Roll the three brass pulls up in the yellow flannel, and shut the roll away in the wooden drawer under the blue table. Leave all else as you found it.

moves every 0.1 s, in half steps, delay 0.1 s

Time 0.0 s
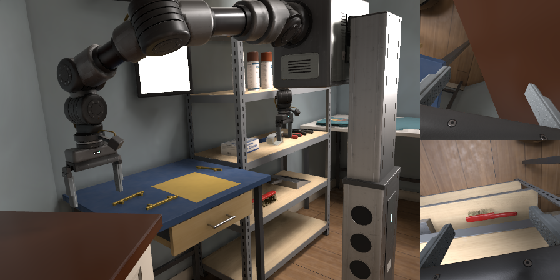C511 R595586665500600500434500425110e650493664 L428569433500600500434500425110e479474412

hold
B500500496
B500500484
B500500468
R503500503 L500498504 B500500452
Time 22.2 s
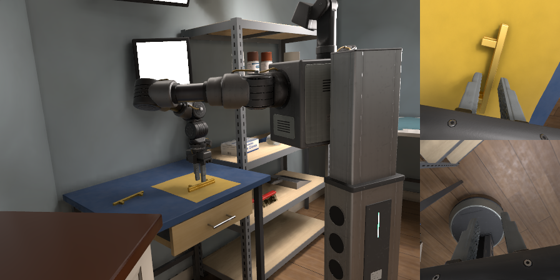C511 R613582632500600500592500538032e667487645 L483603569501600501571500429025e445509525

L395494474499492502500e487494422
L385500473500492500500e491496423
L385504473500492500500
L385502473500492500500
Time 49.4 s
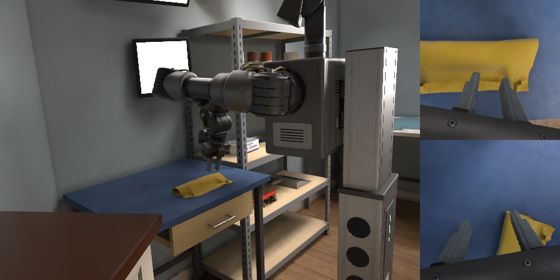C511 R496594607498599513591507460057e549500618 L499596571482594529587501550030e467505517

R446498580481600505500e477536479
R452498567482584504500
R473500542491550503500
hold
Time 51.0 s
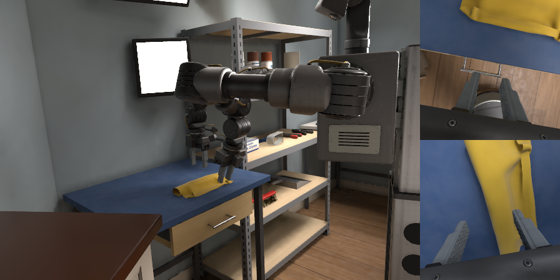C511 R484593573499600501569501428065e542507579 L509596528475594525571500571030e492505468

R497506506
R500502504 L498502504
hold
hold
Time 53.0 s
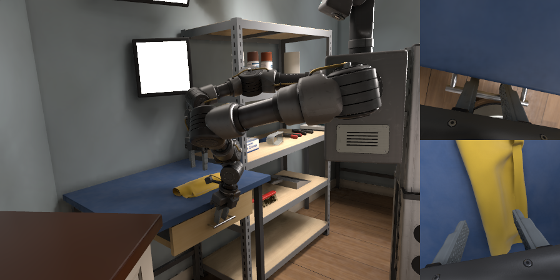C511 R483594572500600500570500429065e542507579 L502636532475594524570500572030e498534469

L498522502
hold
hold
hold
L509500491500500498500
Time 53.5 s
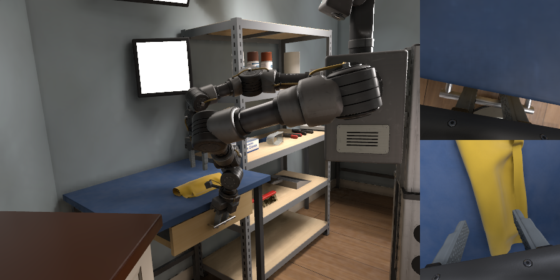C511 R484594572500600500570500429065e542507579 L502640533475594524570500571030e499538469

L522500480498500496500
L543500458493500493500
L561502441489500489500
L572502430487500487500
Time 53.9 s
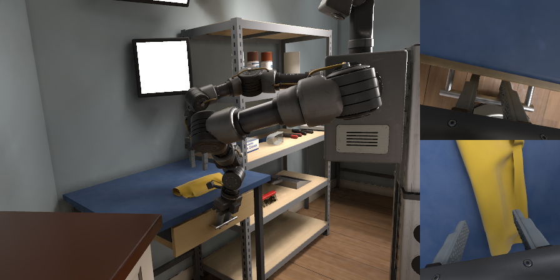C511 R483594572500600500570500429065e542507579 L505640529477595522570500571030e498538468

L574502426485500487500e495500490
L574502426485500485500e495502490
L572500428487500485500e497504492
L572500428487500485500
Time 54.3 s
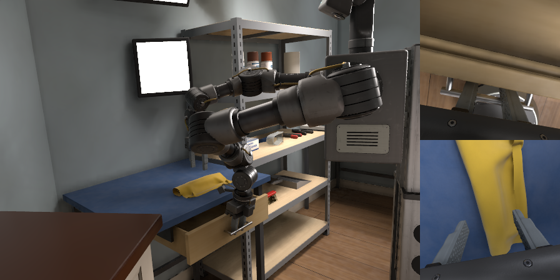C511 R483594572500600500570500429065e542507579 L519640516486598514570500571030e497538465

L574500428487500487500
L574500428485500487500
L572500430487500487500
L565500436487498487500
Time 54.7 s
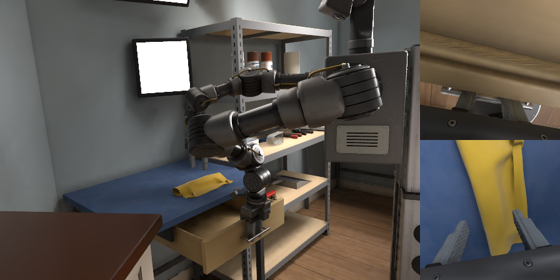C511 R483594572500600500570500429065e542507579 L535640500496600504570500571030e497541463

L558500443489498489500
L545500456491500491500
L535500467494500495500
L520500480496500496500
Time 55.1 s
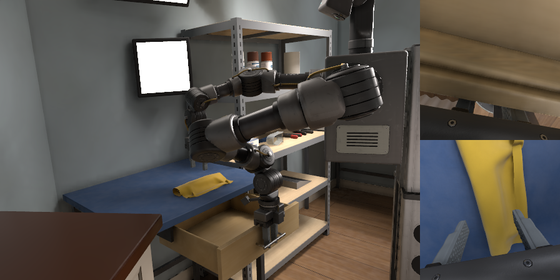C511 R483594572500600500570500429065e542507579 L544640491502600498570500572030e497544463

hold
hold
hold
R498528498 L498472504
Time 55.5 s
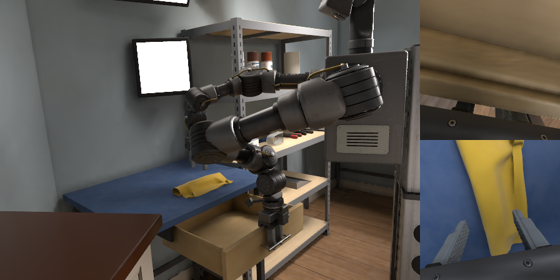C511 R483594572500600500570500429065e542507579 L547640488504600496570500571030e497544463

R496554498 L495444506
R496566498 L495414506e485424517
R496552500500498500500 L492402501e485410515
R498542500 L483404489500496500500
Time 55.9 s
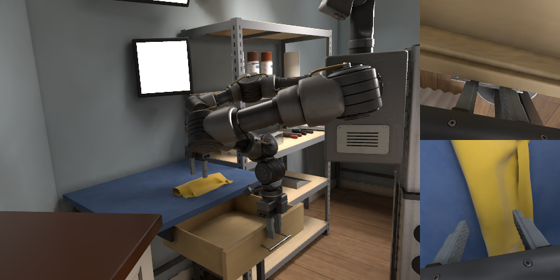C511 R483603571500600500570500429065e541513576 L546628489504600496570500572030e496537464

R502540500 L468416475500494502500
R500538498 L446436456500490502500
R500536498 L429450442500486502500
R500522500 L420458432502482500500
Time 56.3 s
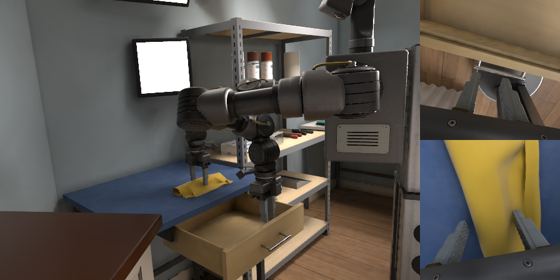C511 R483611571500600500571500429065e541519574 L539613483503600497566501575030e491521459

R500510500500500500478 L418460431502482502500
R502500496 L420460430500484502500
R507498493500500500460 L420460430500484502500e491452370
R509498493500500500460 L420462432500484502500e499454370
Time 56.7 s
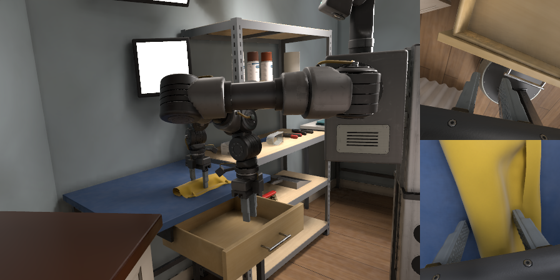C511 R483613571500600500571500429052e541521574 L521604468502600498556500583030e484510427

R507498493500500500460 L418462430500484502500e509458371
R507500491500500500490 L418462430500484502500e518464376
R509500491500500500490 L418460431502484502500e526468377
R507500493500500500493 L420460432502484502500e531472391
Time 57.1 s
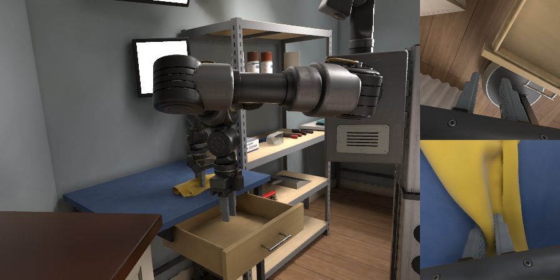C511 R484613569500600500571500429013e541520575 L507597456501600499548500588030e486504408

R504500498500500500491 L424462436500484502500
R500500500500502500490 L450476458500490502500
R500502500500500500493 L478490482
R500502500500500500493
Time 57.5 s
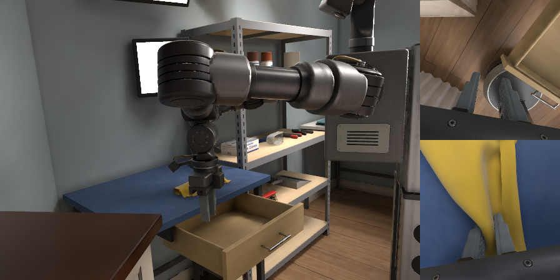C511 R485613569500600500571500429014e541520576 L495591445500600501540499592030e492499389

R500500502500500500493 L500500502
hold
hold
hold
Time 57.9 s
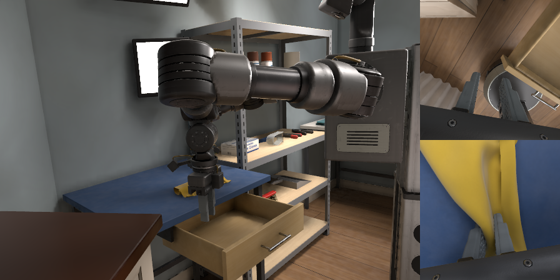C511 R485613569500600500571500429013e541520576 L495591445500600500540500592030e492499389

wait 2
R506482496
R511466489
R518460478
R525466468
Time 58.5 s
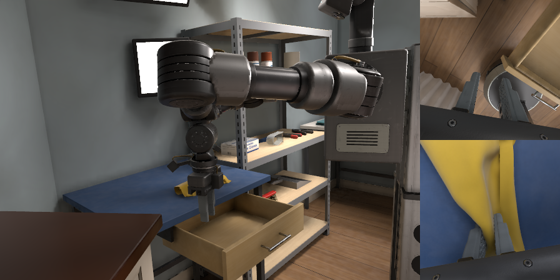C511 R486610568500600500570500429013e542518578 L495591445500600500540500592030e492499389

R534476453
R543486440
R547494434
R549496432498498500500e502486504 Le502500500
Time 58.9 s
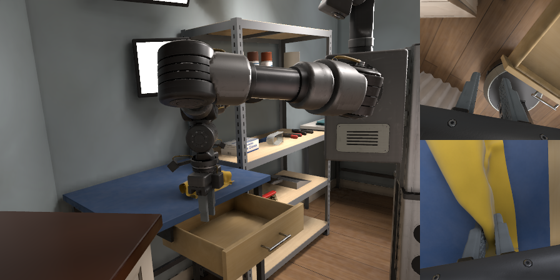C511 R492606560500600500571500429013e544514583 L495591445500600500540500592030e492499389

R548496430e498478494 Le502500498
R550496430e497484490
R550496430e493496485 Le500496502
R549498432e493504483 Le500498500
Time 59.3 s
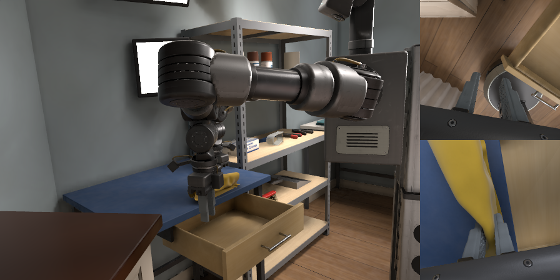C511 R502606546499600500571500430013e544512583 L495591445500600500540500592030e492499389

R549498432e490498475 Le500502502
R545496436500498500500e487484469 Le500500502
R529496458e490482475 Le500500500
R513498483e495490486 Le500500502
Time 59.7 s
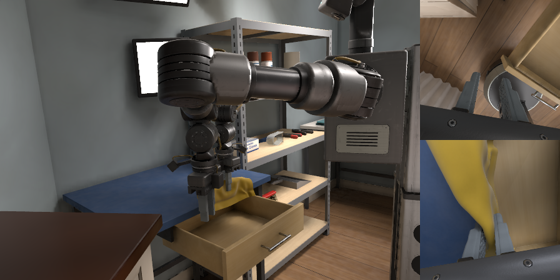C511 R512606532499600500572500430013e542510577 L495591445500600500540500592030e492499389

R502498498
hold
hold
hold
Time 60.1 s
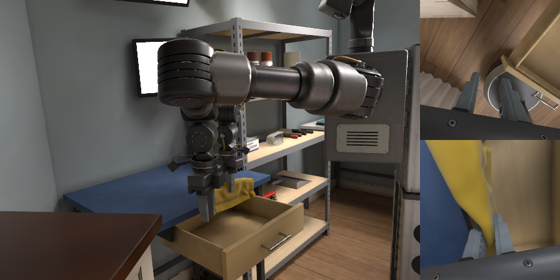C511 R513606531500600500572500430013e542510577 L495591445500600500540500592030e492499389

hold
hold
hold
hold
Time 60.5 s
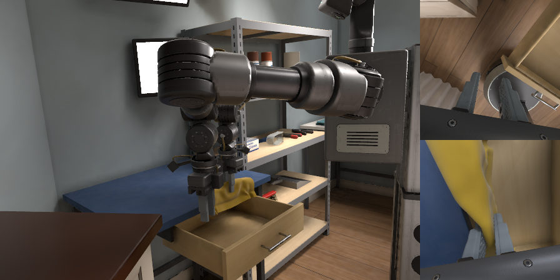C511 R513606531500600500572500430013e542510577 L495591445500600500540500592030e492499389

R509526491
R519556482
R526578476
R522576478
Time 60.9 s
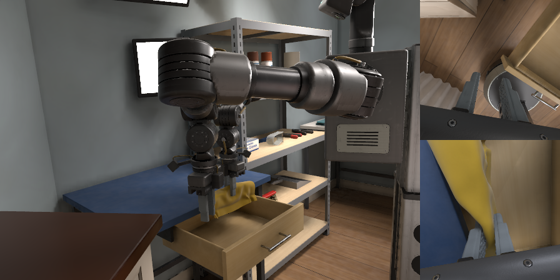C511 R514611529500600500572500430013e541514576 L495591445500600500540500592030e492499389

R522576478500500500500
R519572482e498552478
R517570485e500548480
R517568485e502548480
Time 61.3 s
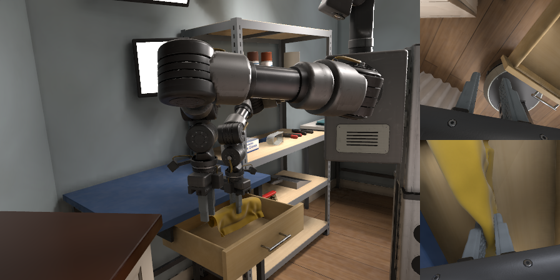C511 R519628525500600500572500430013e541528571 L495591445500600500540500592030e492499389

R517556483
R520542480
R524530476
R526522476
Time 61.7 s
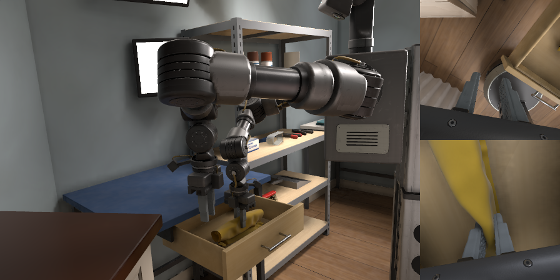C511 R522639521500600500572500430013e541536567 L495591445500600500540500592030e492499389

R526518474
R526518476
R522514478
R517514485500500500514
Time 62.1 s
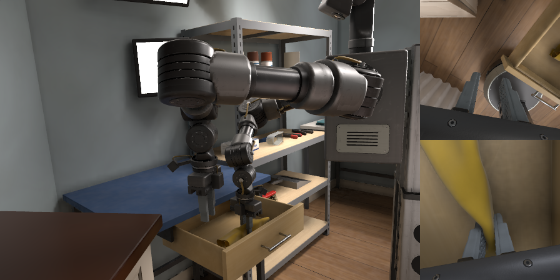C511 R527643516500600500572500430013e542540564 L495591445500600500540500592030e492499389

R513512489
hold
hold
hold
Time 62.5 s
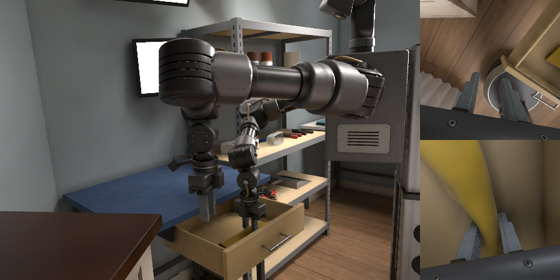C511 R529643514499600500572501430027e542541563 L495591445500600500540500592030e492499389

hold
hold
hold
R497500506500500498514
R495488508500500498517
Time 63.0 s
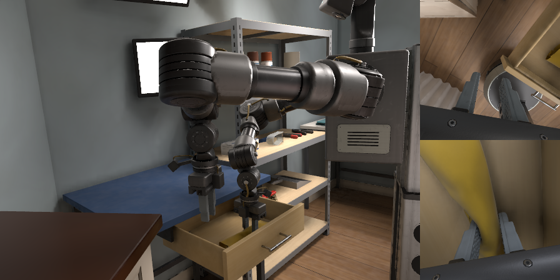C511 R529643514499600501572501430027e542541563 L495591445500600500540500592030e492499389

R495464508
R498440504e491452517
R510422503e489440517
R524416502e492438519
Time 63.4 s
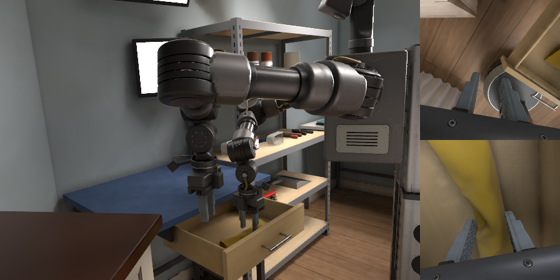C511 R529633516500600500572500430044e540533566 L495591445500600500540500592030e492499389

R543414507e496438526
R561414509500500498490
R578430502
R587450489500500500472e493460493
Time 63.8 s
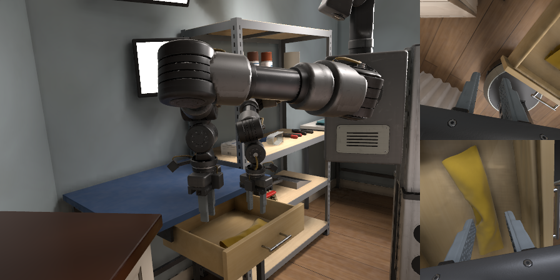C511 R540617517500600500572500430034e540522571 L495591445500600500540500592030e492499389

R598474474e489480461
R601490464500500498480e487498439
R603504459
R589514465
